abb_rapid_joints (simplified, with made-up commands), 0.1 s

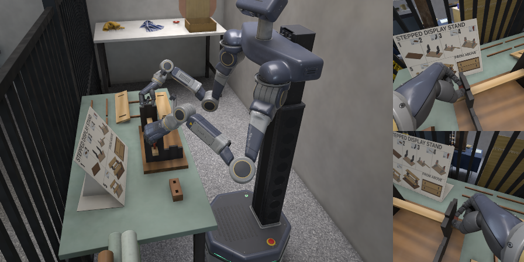R joints 45 25 -22 102 44 -91 3, 493 -255 144, 3 47 -88, 100 -3 2, 1, tips 17 35 124, 16 59 126, 6 44 74, -10 40 66, -22 39 60. L joints 42 48 -74 107 38 -69 59, 502 34 161, 1 -48 -88, -100 3 -3, 0, tips 17 -36 124, 16 -59 125, 6 -44 74, -10 -40 66, -21 -39 60. Torso joints 565. Base. Camera 592 1148 916, -20 -81 -55, -97 24 0
T_ROB_R: MoveAbsJ [44.7,25.1,-21.6,102.4,43.8,-91.0,3.4], v10, fine, tool0;
T_ROB_R: g_MoveTo 1.2;
T_ROB_R: Set_thumb [17.1,35.3,124.3];
T_ROB_R: Set_index [16.0,59.1,125.7];
T_ROB_R: Set_middle [6.4,44.0,74.2];
T_ROB_R: Set_ring [-10.1,40.5,66.1];
T_ROB_R: Set_little [-21.8,39.5,59.6];
T_ROB_L: MoveAbsJ [41.5,48.1,-73.8,107.2,37.6,-68.5,58.5], v10, fine, tool0;
T_ROB_L: g_MoveTo 0.4;
T_ROB_L: Set_thumb [17.1,-35.8,124.0];
T_ROB_L: Set_index [16.2,-58.6,125.3];
T_ROB_L: Set_middle [5.7,-43.9,74.5];
T_ROB_L: Set_ring [-9.9,-40.4,66.3];
T_ROB_L: Set_little [-20.9,-38.9,59.8];
Set_torso [565.5];
Set_base [0.0,0.0,0.0];

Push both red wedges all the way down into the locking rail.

T_ROB_R: MoveAbsJ [44.7,24.9,-21.7,101.8,43.4,-90.8,3.2], v50, fine, tool0;
T_ROB_R: g_MoveTo 1.7;
T_ROB_R: Set_thumb [12.2,34.4,124.3];
T_ROB_R: Set_index [15.0,58.1,124.7];
T_ROB_R: Set_middle [6.4,43.9,74.3];
T_ROB_R: Set_little [-21.5,39.5,59.7];
T_ROB_L: MoveAbsJ [41.3,47.4,-74.8,105.9,37.1,-68.5,58.2], v150, fine, tool0;
T_ROB_L: g_MoveTo 0.0;
T_ROB_L: Set_thumb [16.1,-43.8,121.0];
T_ROB_L: Set_index [17.2,-50.6,122.3];
T_ROB_L: Set_middle [5.8,-43.9,71.5];
T_ROB_L: Set_ring [-9.9,-40.4,63.3];
T_ROB_L: Set_little [-20.9,-38.9,56.8];
Set_torso [564.0];
Set_base [0.0,-0.1,0.0];
